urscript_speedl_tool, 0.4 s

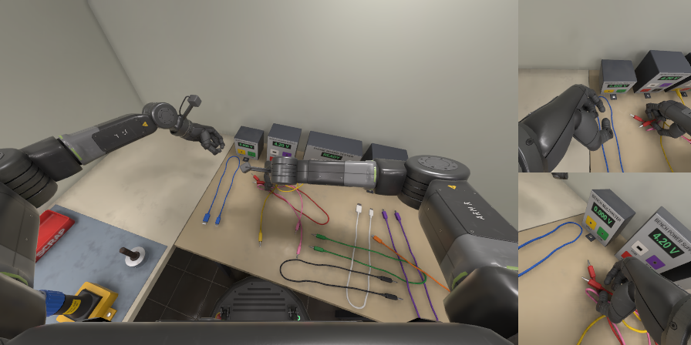R 28 574 395, -14 99 -5, 4 5 100, 5, tips 17 32 106, 18 61 108, 7 44 75, -10 40 66, -22 40 59. L -130 472 460, 58 74 -35, -13 -34 -93, 5, tips 17 -33 106, 18 -61 107, 6 -43 74, -10 -40 66, -22 -39 59. Base. Head 0 50. Camera 1383, 0 79 61, 100 0 0

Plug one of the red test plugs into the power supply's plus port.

speedl(in_tool([0.000, -0.002, 0.008, 0.00, 0.00, 0.00]), a=5) # right
rq_move(242) # right
set_thumb([0.003, 0.000, 0.000]) # right
set_index([0.000, 0.000, 0.000]) # right
set_middle([0.000, 0.000, 0.000]) # right
set_ring([0.000, 0.000, 0.000]) # right
set_little([0.000, 0.000, 0.000]) # right
speedl(in_tool([0.000, 0.000, 0.000, 0.00, 0.00, 0.00]), a=5) # left
rq_move(242) # left
set_thumb([0.000, 0.000, 0.000]) # left
set_index([0.000, 0.000, 0.000]) # left
set_middle([0.000, 0.000, 0.000]) # left
set_ring([0.000, 0.000, 0.000]) # left
set_little([0.000, 0.000, 0.000]) # left
set_base([0.000, 0.000, 0.000])
set_head([0.00, 0.00])
